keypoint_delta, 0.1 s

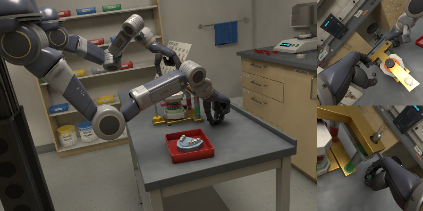R 159 376 887, 0 100 0, 75 0 66, 16, tips 15 31 124, 24 62 126, 6 64 125, -10 40 65, -21 40 59. L 13 212 1041, 0 100 0, -100 0 1, 44, tips 15 -17 125, 24 -76 125, 7 -76 125, -10 -41 63, -22 -40 56. Base. Camera 393, -4 31 95, 99 13 0

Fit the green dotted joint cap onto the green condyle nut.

R500481501513501510489501489t501511497i499494498m500495498r500500497l501500498 L526510540505500505495500494t500499500i500500500m500500500r500500502l500500501 B500500500
